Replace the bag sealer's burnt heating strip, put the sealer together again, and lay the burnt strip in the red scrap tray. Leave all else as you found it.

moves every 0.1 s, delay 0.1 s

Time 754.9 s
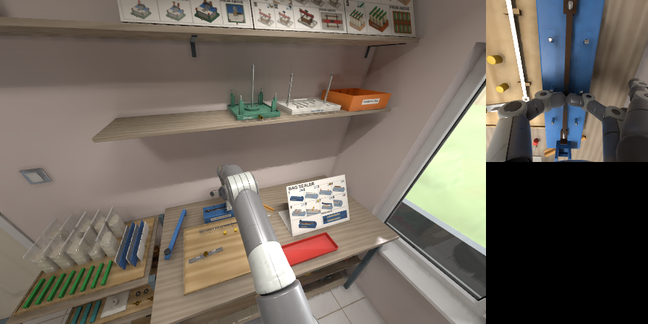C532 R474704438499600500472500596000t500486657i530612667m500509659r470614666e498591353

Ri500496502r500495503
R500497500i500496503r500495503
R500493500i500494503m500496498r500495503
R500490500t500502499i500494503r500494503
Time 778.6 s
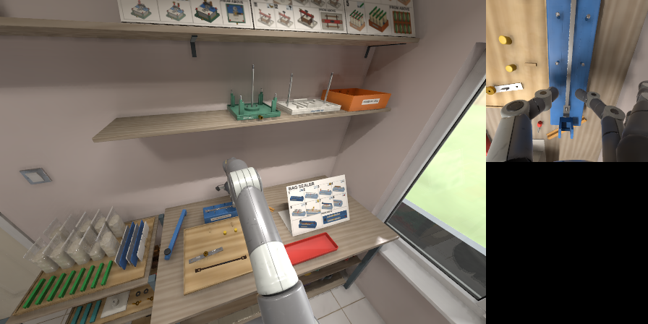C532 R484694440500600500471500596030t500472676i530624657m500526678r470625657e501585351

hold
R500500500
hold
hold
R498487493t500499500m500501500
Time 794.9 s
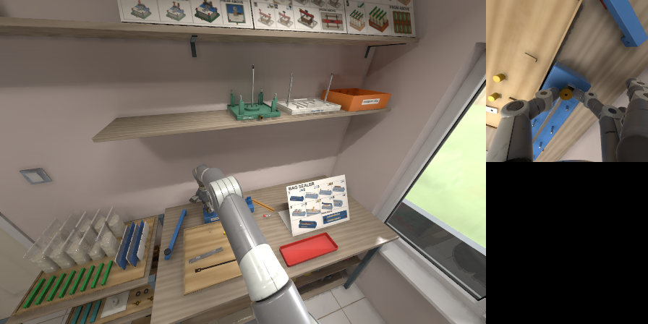C532 R444699429500600501426499567022t500474675i530610668m500520677r470612667e485592347

R500500500500509499500t500516495i500499501m500476490r500498502
R500500500499534500500t500517494m500475489
R500499500500548500500i500492506m500475489r500492506
R500499499500552500500i500492505r500493505e486501492
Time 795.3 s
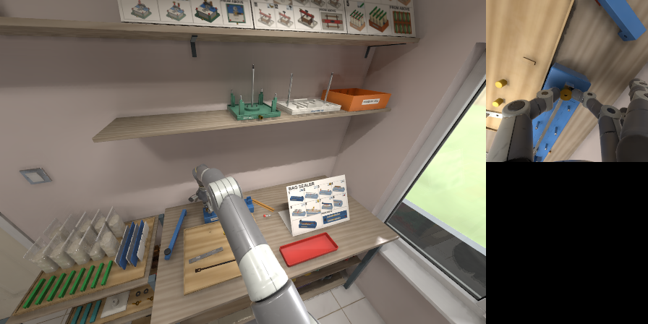C532 R444699429500600500446500584018t500476674i530613666m500517676r470614666e485592347

R500499499500552500500t500515495i500492505m500477490r500494504
R500499499500551500500i500492505r500495503
R499499499500542500500t500509497i500497502m500486495r500498501
R499500499500521500500t500501499i500503498m500497499r500502498
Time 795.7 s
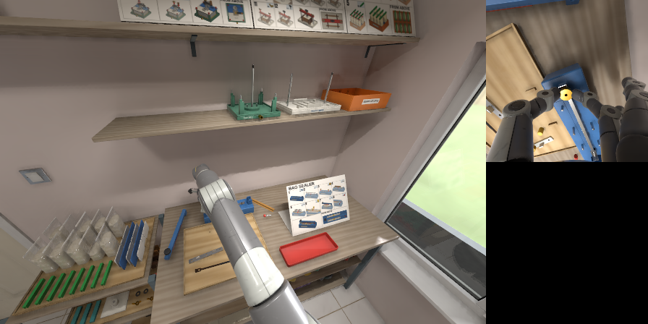C532 R444699429500600500522500598018t500477675i530604672m500518677r470606671e479593344

R499500499500496500500t500499500i500505497m500501500r500504498
R499500500500470500500t500499500
R500500500500453500500t500499500
R500499500500449500500i500501499
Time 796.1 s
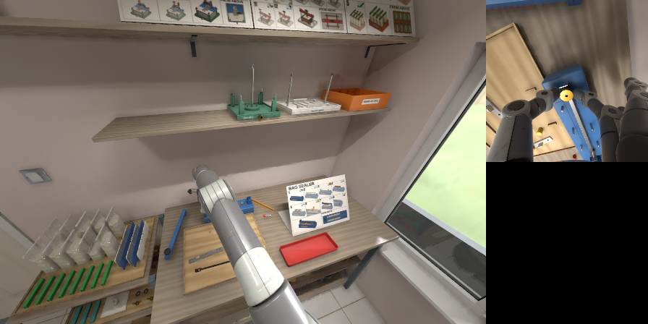C532 R444699429501600500502500600021t500475675i530608669m500520677r470611668e479593344

R500499500500449500500m500498499
R501500500500449500500
R501500500500454500500t500498501i500516488m500501501r500515487
R501500500500474500500t500505499i500512491m500491498r500513489
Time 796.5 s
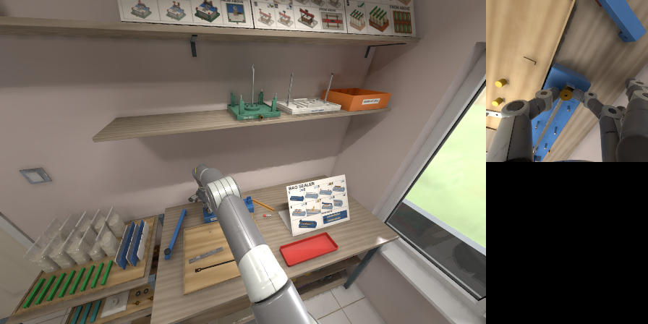C532 R444699429500600501430500572022t500474675i530609669m500520677r470610669e484592346

R500500500500498500500t500512496i500503498m500481492r500508494
R500500500499525500500t500517494i500492506m500474488r500499501
R500500500499544500500i500492506m500476489r500495503
R500499499500551500500i500492505r500494505
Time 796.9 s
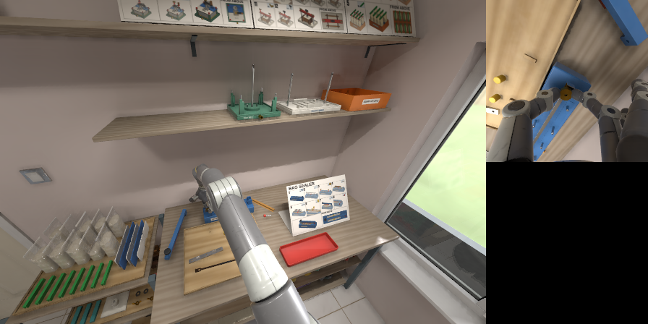C532 R444699429500600500440500580018t500476674i530615665m500517676r470616664e484592347

R500499499500552500500i500492505m500477491r500494504
R500499499500551500500t500514495i500492505m500478491r500492505
R499499499500548500500t500511496m500482493r500495503
R499500499500530500500t500504499i500501500m500493498r500501500
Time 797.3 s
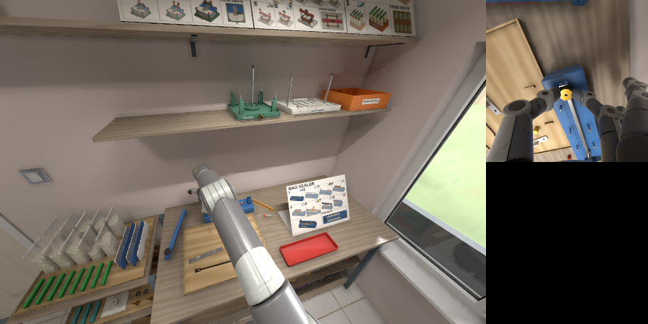C532 R444699429500600500515500599018t500477674i530605671m500518677r470607670e480593345

R499500499500507500500t500499500i500505497m500500499r500505497
R499500499500480500500t500498500m500501500
R499500500500458500500t500499500
R500500500500450500500
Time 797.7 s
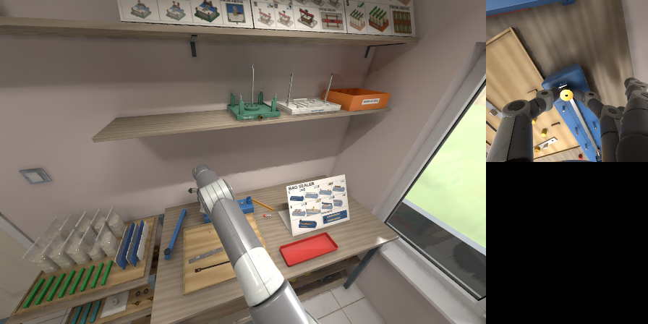C532 R444699429500600500510500600022t500475675i530609669m500521677r470611668e479593344

R501500500500449500500m500498499
R501499500500448500500m500498499
R501500500500449500500t500499501i500515489m500500501r500510492
R500500500500466500500m500500501r500513489
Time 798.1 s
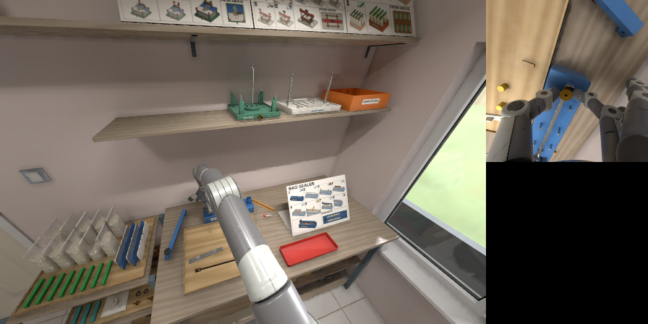C532 R444699429500600500435500576022t500475675i530610668m500520677r470611668e484592346

Rt500507498i500508494m500489496r500508494
R500500500500514500500t500514495i500497503m500478491r500496503
R501500500500538500500t500517494i500492506m500476489
R501499500500550500500t500515494i500492506m500478490r500492506
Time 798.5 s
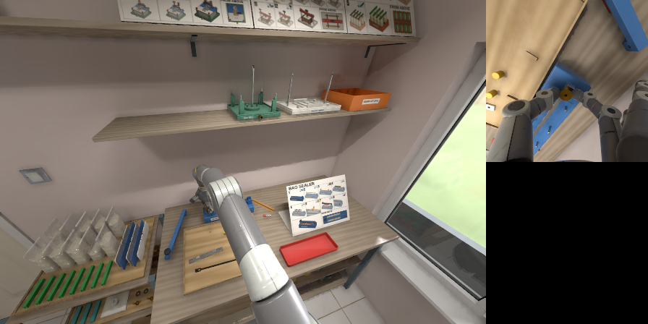C532 R444699429500600500433500575019t500476675i530620661m500518677r470618662e485592347

R500499500500552500500t500515495i500492506m500478491r500492506
R500499500500551500500t500514495i500497502m500479491r500492505
R500499500500551500500t500513496m500479492r500492505
R500499499500539500500t500507498m500489496r500499501
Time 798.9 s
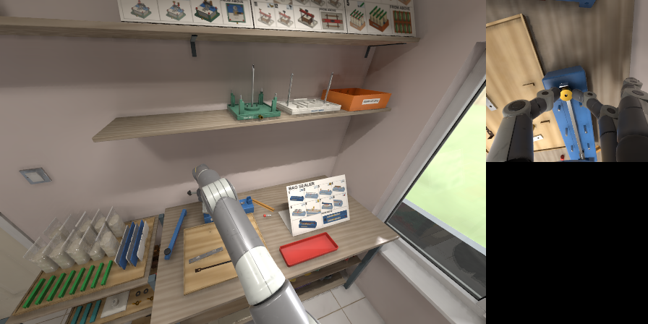C532 R444699429500600500508500600018t500476675i530607671m500518677r470608669e481593345

R500499499500517500500t500499500m500499500r500505497
R500500500500491500500t500498500m500501500
R500500500500465500500
R500500500500451500500
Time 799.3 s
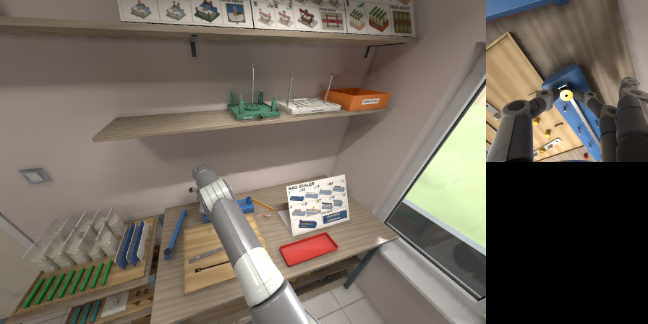C532 R444699429501600500518500598022t500475675i530605672m500520677r470611668e479593344

R500499500500449500500r500501499
R500500499500449500500
R501500500500449500500m500499499
R501500500500457500500i500519485m500498499r500512490
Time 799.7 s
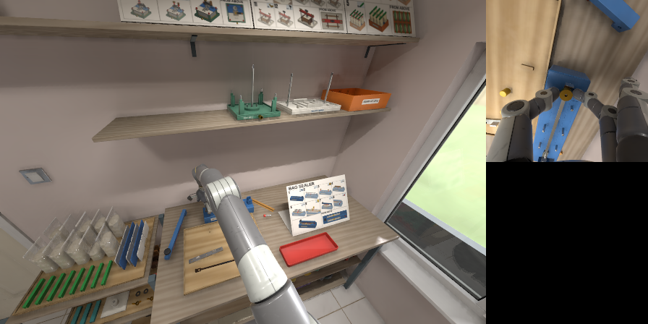C532 R443699429500600500442500581023t500474675i530605672m500520677r470612667e484592346

R500500500500478500500t500508498i500517487m500487496r500507494
R500500500500504500500t500515495i500510492m500478491r500498501
R500500500500530500500t500517494i500499501m500474489r500492506
R500500500500547500500i500495504r500492506
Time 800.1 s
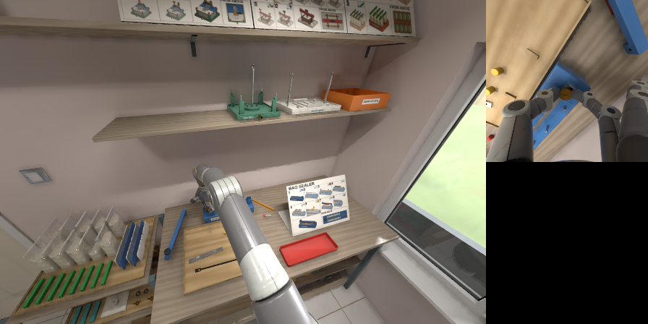C532 R444699429500600501429500570018t500476675i530616665m500517676r470617663e486592347

R500500499500552500500t500515495i500496503m500478491r500492505
R500499499500551500500t500513496i500496503m500480492r500492505
R499499499500550500500m500481492r500492505
R499500499500546500500t500511496i500497502m500482493r500492505
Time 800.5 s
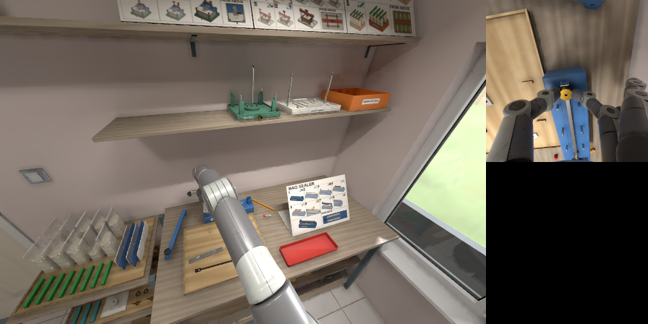C532 R444699429501600500510499600017t500477675i530610669m500517677r470606670e480592345

R499500499500527501500t500510497m500483494r500492504
Rt500509497m500484494r500492504
Rm500485494r500494503
Rt500508497m500486495
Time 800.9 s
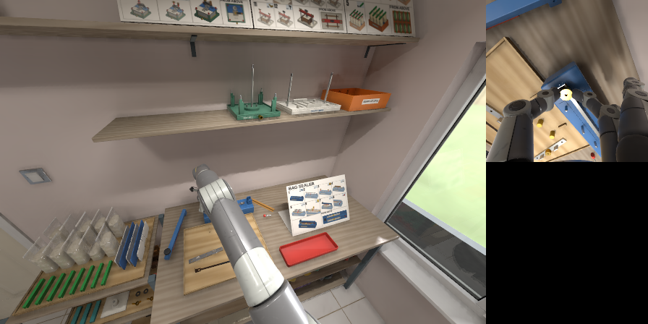C532 R444699429500600501533500594018t500477675i530608670m500518677r470597675e479592344

Rt500505498m500490496r500499500
Rt500502499m500497499r500501499
R499500499500494500500t500499500m500501500r500502499
R499500499500474500500t500498500m500502500
R499500500499455500500t500498500
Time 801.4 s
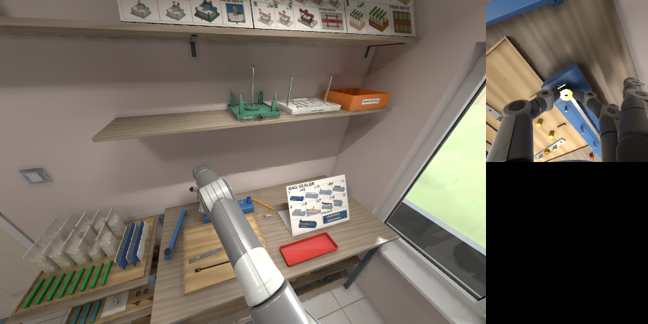C532 R444699429500600501524499597021t500476675i530608670m500520677r470596675e480592344

R500500500499449500500
R501500500500449500500
R501499500501449500500
R500500500500451500500t500502501i500517487m500499501r500528482
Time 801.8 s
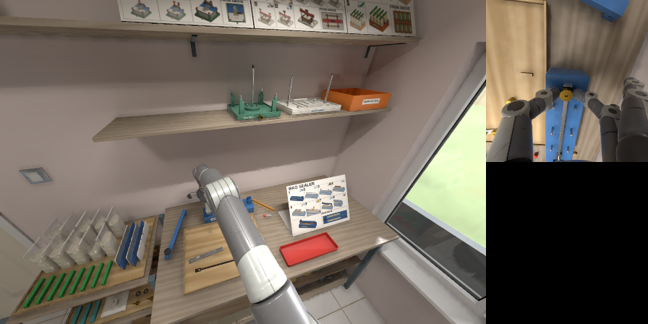C532 R444699429500600500457500590023t500474675i530608670m500521677r470597675e484592346

R500500500500470500500t500503501m500501501
R500500501500493500500t500499500
R500500500500520500500t500505498i500502498m500491497r500505496
R500500500500542500500t500511495i500495504m500481492r500497503
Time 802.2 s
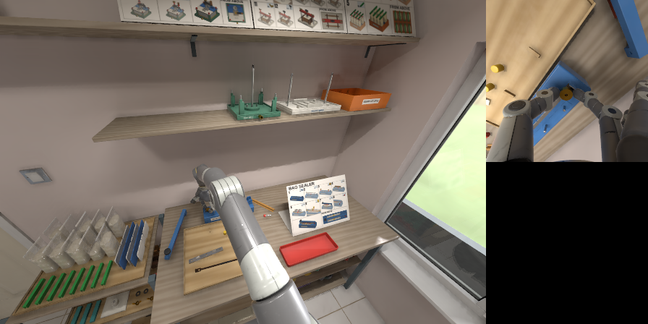C532 R444699429500600500422500562024t500474676i530623659m500521678r470623659e486592348

R500500500500551500500t500514495i500493506m500478491r500492507e486501493
R500500500500551500500t500512496i500492506m500482492r500490508
R500499500500551500500t500512496i500492506m500481493r500491507
R500499499500550500500t500511497i500493505m500483494
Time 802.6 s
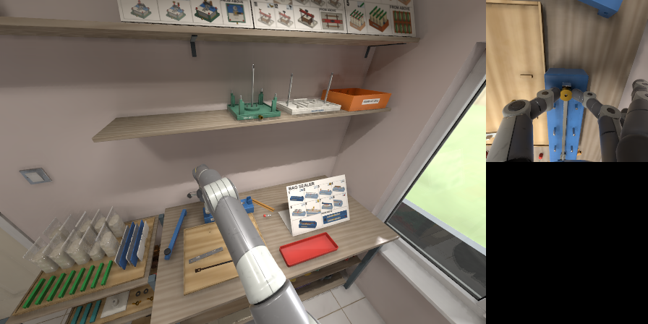C532 R444699429500600500492500600018t500477675i530615665m500518677r470613666e480593345

R500499499500535500500t500505499i500500501m500492498r500501499
Rt500499500i500505496m500500499r500505496
R499500500500485500500t500498500m500501500
R499500500500461500500m500500499
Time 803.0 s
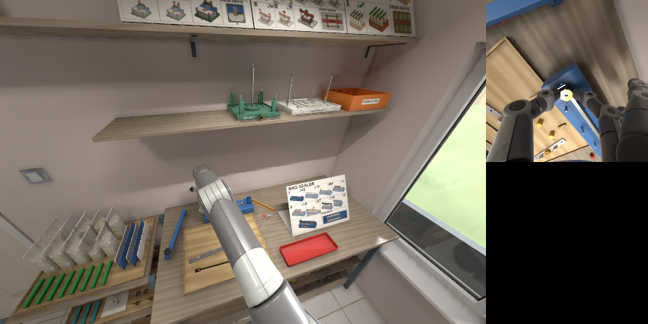C532 R444699429500600500533500595019t500476675i530614666m500519678r470610669e478593344

R500500500500450500500
R501500500500448500500
R501499500500449500500
R501500500500450500500
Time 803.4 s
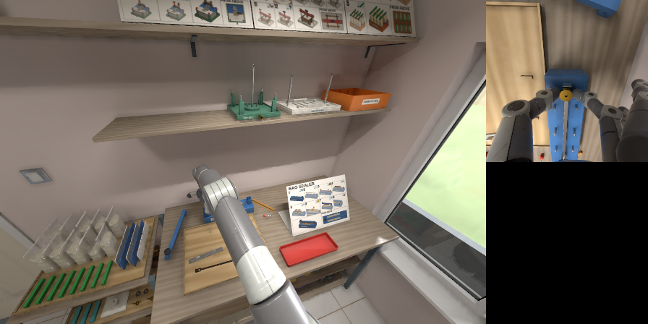C532 R443699429500600500464500593022t500474675i530617663m500520677r470611668e482592346

R500500500500461500500t500502500i500507494m500498500r500513489
R500500500500483499500t500509498i500502499m500487496r500510492
R500500500500510500500t500516495i500494504m500477491r500505496
R500500500500535500500t500515494i500492506r500497503
